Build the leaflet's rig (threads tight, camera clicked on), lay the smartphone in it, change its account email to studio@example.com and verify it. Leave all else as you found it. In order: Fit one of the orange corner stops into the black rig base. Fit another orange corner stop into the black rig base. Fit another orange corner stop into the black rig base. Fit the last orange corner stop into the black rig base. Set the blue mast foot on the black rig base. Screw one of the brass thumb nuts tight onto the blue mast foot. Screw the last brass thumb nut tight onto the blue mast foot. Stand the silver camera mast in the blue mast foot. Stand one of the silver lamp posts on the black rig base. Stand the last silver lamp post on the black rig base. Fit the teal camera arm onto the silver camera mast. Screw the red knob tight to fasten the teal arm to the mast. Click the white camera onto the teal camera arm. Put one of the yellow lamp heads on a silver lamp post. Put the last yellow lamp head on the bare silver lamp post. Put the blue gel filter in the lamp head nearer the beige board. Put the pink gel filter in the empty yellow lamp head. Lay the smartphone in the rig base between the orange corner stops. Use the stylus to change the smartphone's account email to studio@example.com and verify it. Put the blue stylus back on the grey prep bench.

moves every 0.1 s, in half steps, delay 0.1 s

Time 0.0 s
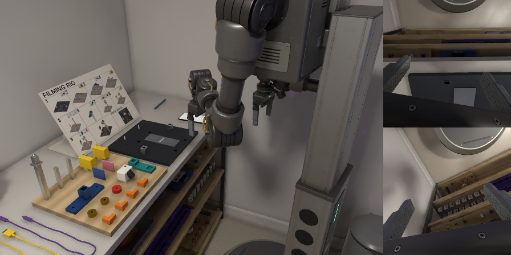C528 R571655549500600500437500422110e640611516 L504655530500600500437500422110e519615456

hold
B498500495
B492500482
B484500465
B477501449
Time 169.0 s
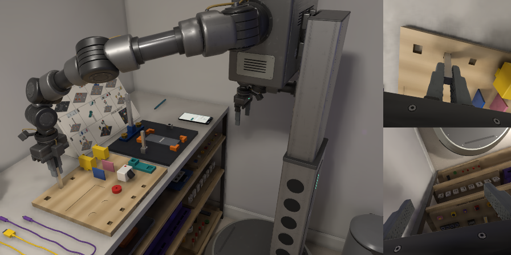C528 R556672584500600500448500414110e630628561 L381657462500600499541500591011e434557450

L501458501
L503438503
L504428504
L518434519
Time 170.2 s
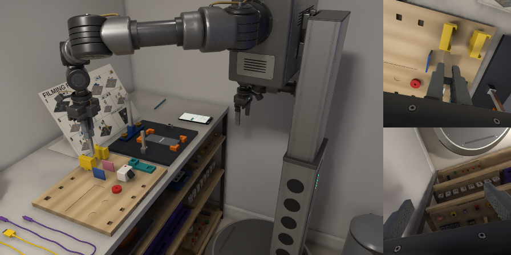C528 R556672584500600500448500414110e630628561 L406637492501600496541503591011e434542446

L577492592497502497500e494484569
L577492592497500497500e497484578
L577490592496500499500e500492583
L579490594e507482593
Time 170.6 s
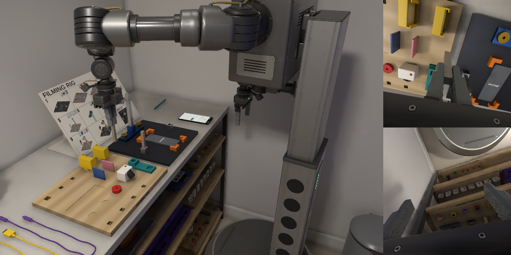C528 R556672584500600500448500414110e630628561 L422635511502600493542505591011e432539461

Re500498500 L577492592497500497500e511480598
L576492591497500497500e515492594
L580492592e522498595
L579488594497500500500e530484604
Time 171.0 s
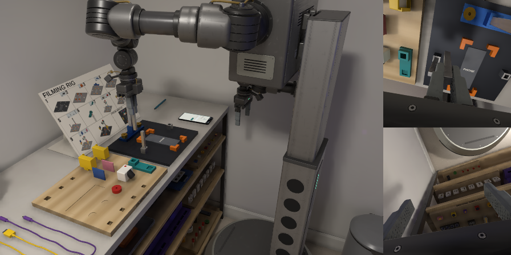C528 R556672584500600500448500414110e630628561 L439633531503600491542507590011e434536481

L577492592496500499500e538484605
Re500498500 L577492592e543494603
L577492592497500497500
L573498588
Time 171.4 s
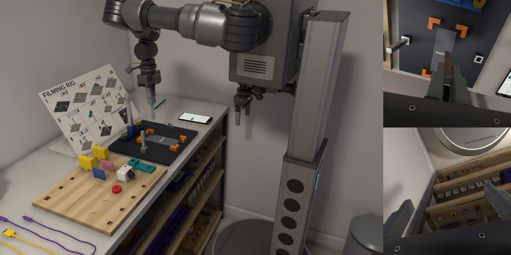C528 R556672584500600500448500414110e630629561 L456631550504599489542509590011e442534503

L565514576499500499500
L546538556
L528558534500502500500
L514562514
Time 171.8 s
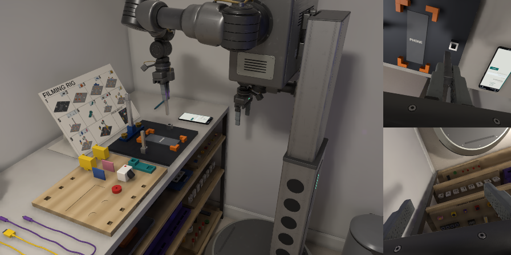C528 R557672584500600500448500414110e630628561 L468637565505599487542510590011e453539520

L503550503500500500500
L499528499
hold
L500500500
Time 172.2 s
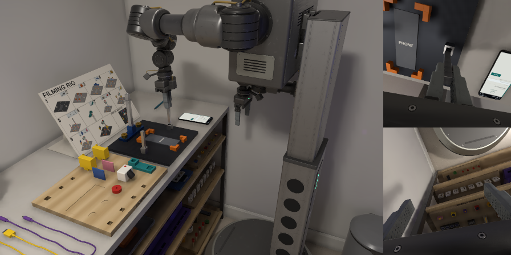C528 R556672584500600500448500414110e630628561 L469645566505599487543510590011e456546523

hold
hold
L500504497
L500510497
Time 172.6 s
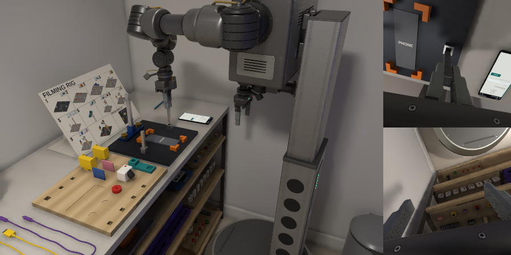C528 R556672584500600500448500414110e630628561 L469646566505599487543510590011e456546523

L500512500
L500510500
L500508500
L500506500
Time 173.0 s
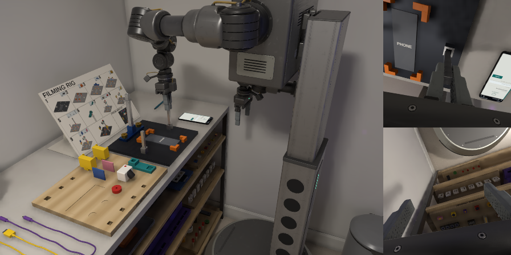C528 R556672584500600500448500414110e630628561 L469648566505599487543510590011e456548523

L499504501
L499502504
L497502508
L497502511
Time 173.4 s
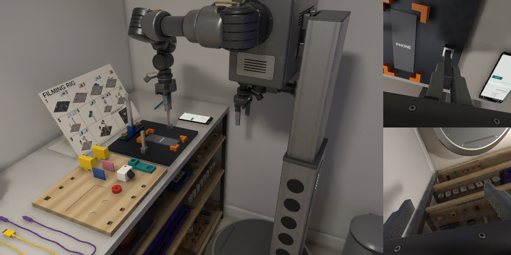C528 R556672584500600500448500414110e630628561 L469649566505599487543510590011e456549524

L497502511
L500502508504500501500
L500502506508500503500
L500504503511500503500
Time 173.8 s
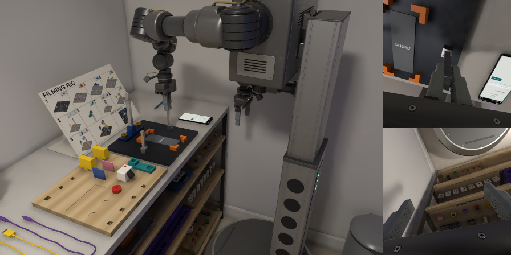C528 R556672584500600500448500414110e630628561 L468649567504599486543511590011e458549526

L500506500511500503500
L501506499511500503500
L501506496511500503500
L501504496511500503500
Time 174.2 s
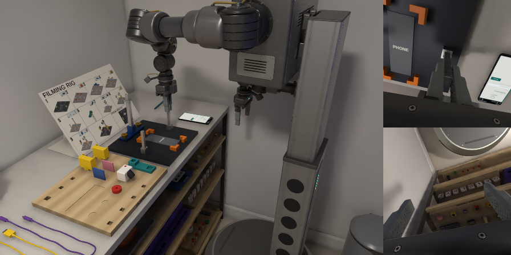C528 R556672584500600500448500414110e630628561 L469650566502600492543506590011e455549522

L503504494508500503500
L503504494507500502500
L503506494507500502500
L503508494
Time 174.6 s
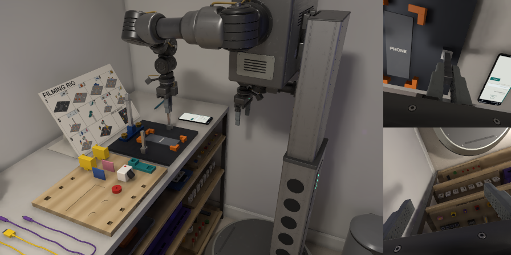C528 R556672584500600500448500415110e630628561 L469651565500600498542502591011e452550518

L503508497503500500500
L501510499
L501510499
L501510499
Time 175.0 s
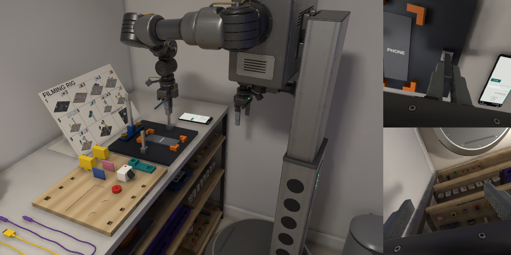C528 R556672584500600500448500415110e630628561 L469653565499600500542500591011e451551516

L501508499
L501508499
L501506499
hold
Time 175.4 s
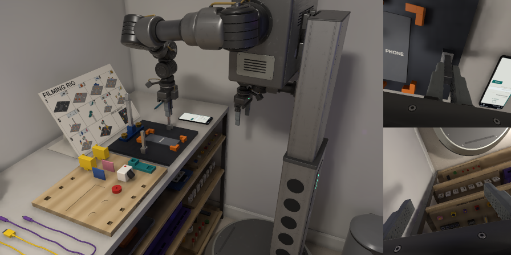C528 R556672584500600500448500414110e630628561 L469654565500600500542500591011e451553516

hold
L500500500
hold
L500500500500500500500
hold
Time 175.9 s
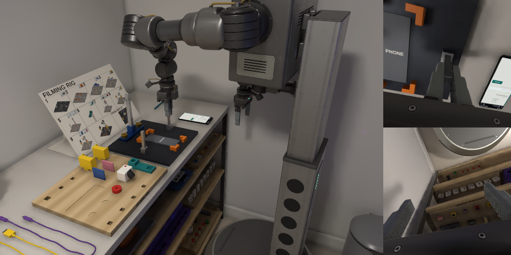C528 R556672584500600500448500414110e630628561 L469654565500600500542500591011e451553516

L500500500500500500515
hold
hold
hold
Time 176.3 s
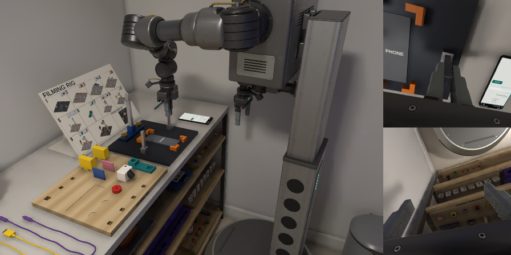C528 R556672584500600500448500414110e630628561 L469654565500600500542500591012e451553516

hold
hold
L500494500
L501476499
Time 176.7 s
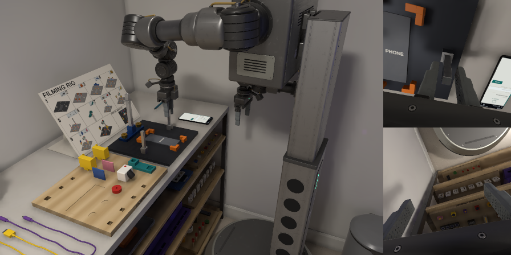C528 R556672584500600500448500414110e630628561 L469654565500600500542500591026e451553516

L501456499
L500440500
L499436499500498500526
L495448486500492500500
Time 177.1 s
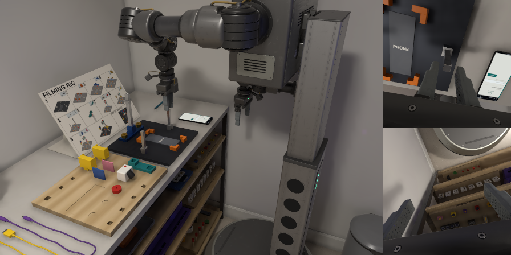C528 R556672584500600500448500414110e630628561 L469644565500600500542500591026e450547515

L488468470500482500500
L478490449500468500500
L468502426499454499500
L461510404499442499500e457508409
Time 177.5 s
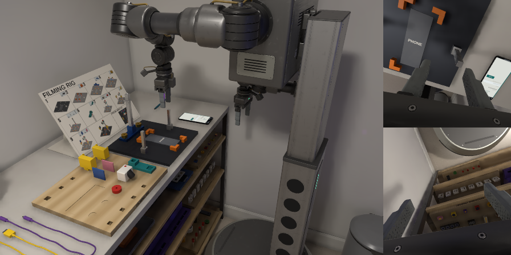C528 R556672584500600500448500414110e630628561 L466639557499600500526500597052e445542509

L457512392500434500500e457508397
Re500502500 L454512386500430500500
L454510386499430499500
L453508387499430499500
